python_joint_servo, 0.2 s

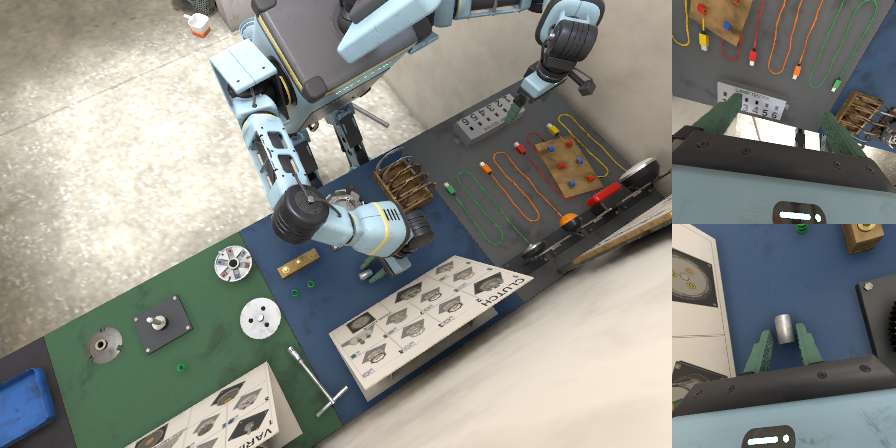R joints 123 18 -123 88 -94 93 -16, 513 -219 18, -4 -58 -82, -100 8 0, 34. L joints 129 62 -79 113 -77 108 -127, 443 317 259, 1 1 -100, -1 -100 -1, 110. Torso joints 397. Base. Camera 686 -441 1053, -31 21 -93, 58 82 -1
right.servo_j([2.146, 0.315, -2.146, 1.539, -1.637, 1.620, -0.278])
right.gripper.move(0.034)
left.servo_j([2.248, 1.077, -1.375, 1.966, -1.352, 1.878, -2.219])
left.gripper.move(0.110)
torso.move(0.397)
base.move(0.000, 0.000, 0.000)

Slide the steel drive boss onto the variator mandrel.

right.servo_j([2.145, 0.324, -2.150, 1.551, -1.642, 1.616, -0.273])
right.gripper.move(0.000)
